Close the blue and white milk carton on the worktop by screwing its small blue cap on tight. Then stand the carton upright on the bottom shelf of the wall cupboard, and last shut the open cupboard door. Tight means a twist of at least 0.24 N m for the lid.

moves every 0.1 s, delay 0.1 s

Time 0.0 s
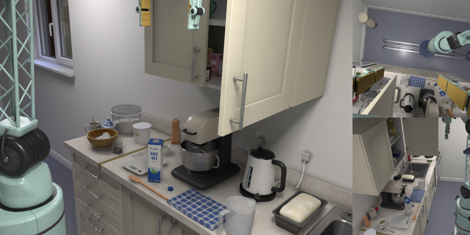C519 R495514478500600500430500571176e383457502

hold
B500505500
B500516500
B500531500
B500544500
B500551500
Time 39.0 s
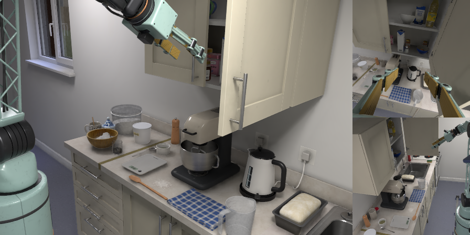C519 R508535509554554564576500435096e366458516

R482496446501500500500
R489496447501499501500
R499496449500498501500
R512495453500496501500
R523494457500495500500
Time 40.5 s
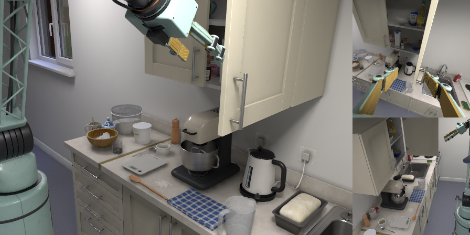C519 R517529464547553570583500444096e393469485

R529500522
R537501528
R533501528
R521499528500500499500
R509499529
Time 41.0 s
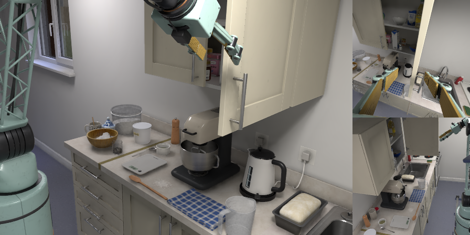C519 R532530476546554571584501445096e401471488

R498499528
R490499527501500499500
R482499527500498499500
R476499528500496500500
R469499534500494501500
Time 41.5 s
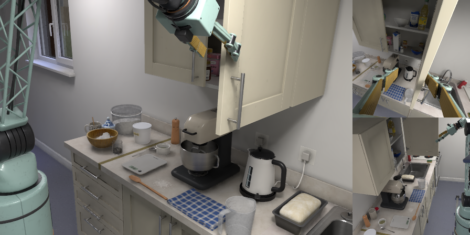C519 R529529490546553572584500446096e393466497

R467500538500493501500
R468500542499494501500
R470500544499495501500
R473500546
R477500547
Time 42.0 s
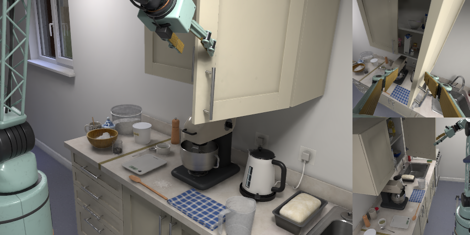C519 R512529512540553575588499453096e378461510

R480499549500498501500
R482499550
R486499550500498501500
R488499551
R492500552
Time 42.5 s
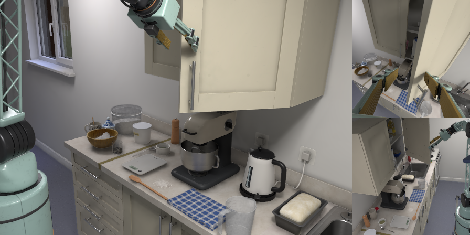C519 R503529539539553576589500455096e364458522

R494500552500498500500
R498499552
R501499552
R504499553
R507499552
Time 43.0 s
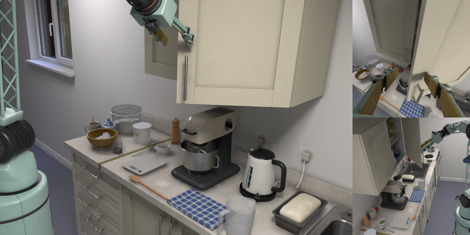C519 R502529567537554576590500456096e358457527

R510499551
R513499551501499499500
R516499551
R520500550502501499500
R521500548502503499500
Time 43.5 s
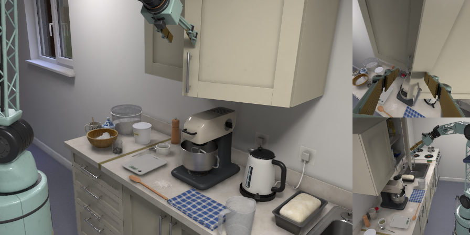C519 R508529595536554576590500457096e364458529

R522499545502504499500
R522499541501506499500
R523499537501506499500
R520499532502506499500
R520499527502505499500
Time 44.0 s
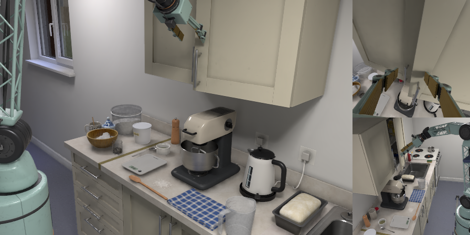C519 R519529617542554573587500450096e372459533

R517500521501504498500
R515499518501504498500
R513499515501504499500
R512499513501503499500
R511500512501503499500
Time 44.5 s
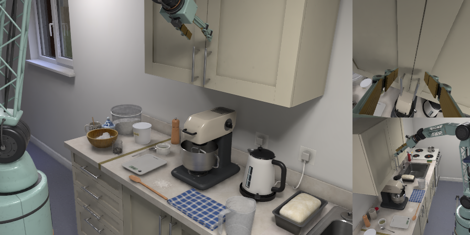C519 R527529627547554570583500444096e377460537

R509500510
R505499506
hold
hold
hold
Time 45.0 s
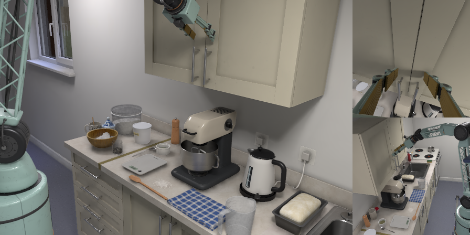C519 R530529630549553569581500442096e378460538

R500495480
R498492458
R496489445
R496492449
R498495458
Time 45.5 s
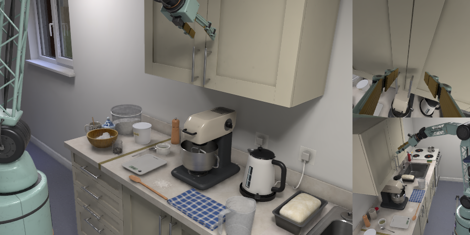C519 R529526611549552570582500442096e373459532

R497494462
R498496477
hold
hold
hold
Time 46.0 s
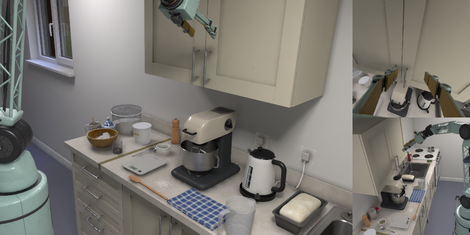C519 R528524601549552570582500443096e371459530

hold
hold
hold
R501500499
hold
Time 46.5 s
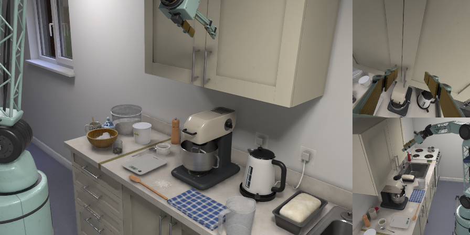C519 R528524600549553569582500443096e371459531

hold
hold
hold
hold
hold
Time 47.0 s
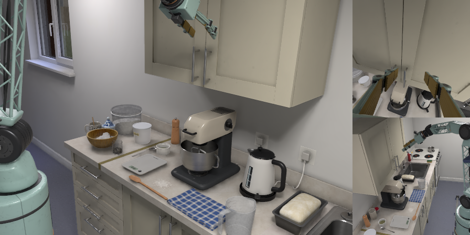C519 R528524600549553569582500443096e371459531

hold
hold
hold
hold
hold
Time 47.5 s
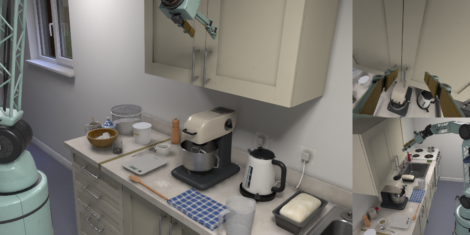C519 R528524600549553569582500443096e371459531

done
